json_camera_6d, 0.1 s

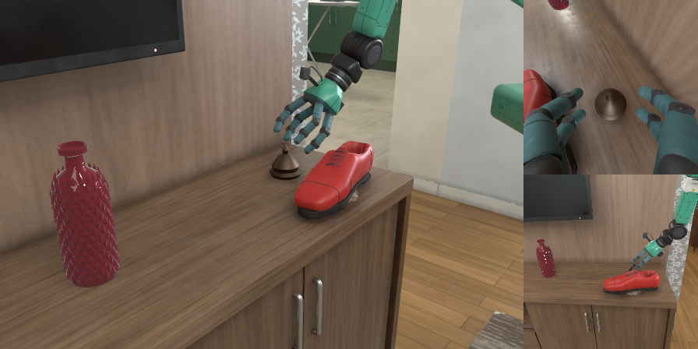R 72 -85 1145, -61 79 1, -43 -34 84, 79, tips 18 -47 147, 18 48 147, -18 48 146, -18 -48 147. Camera 1231, -2 -92 -39
{"arm": {"position": [0.072, -0.085, 1.145], "rotation": [-0.664, -0.510, -0.546, -0.427, -0.340, 0.837], "gripper": 0.079, "thumb": [0.018, -0.047, 0.147], "index": [0.018, 0.048, 0.147], "middle": [-0.018, 0.048, 0.146], "ring": [-0.018, -0.048, 0.147]}}

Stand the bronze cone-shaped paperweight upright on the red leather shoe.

{"arm": {"position": [0.058, -0.055, 1.148], "rotation": [-0.664, -0.511, -0.547, -0.427, -0.341, 0.837], "gripper": 0.075, "thumb": [0.018, -0.044, 0.147], "index": [0.018, 0.044, 0.147], "middle": [-0.018, 0.043, 0.146], "ring": [-0.018, -0.045, 0.147]}}
